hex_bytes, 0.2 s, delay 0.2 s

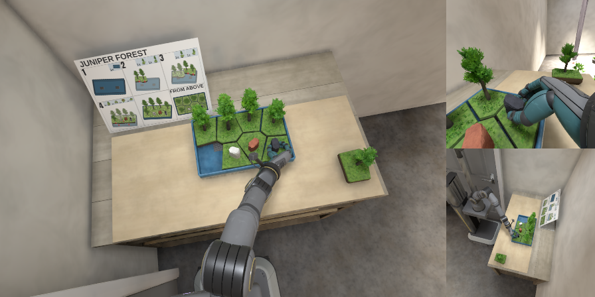R 116 871 346, -15 61 78, 98 -2 21, 24, tips 14 20 105, 18 57 106, 3 57 105. Base. Camera 961, -7 93 36, 100 7 0

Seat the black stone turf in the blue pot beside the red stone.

7F782072B800800800A4E8007DC80280081780080080C7FF800800800
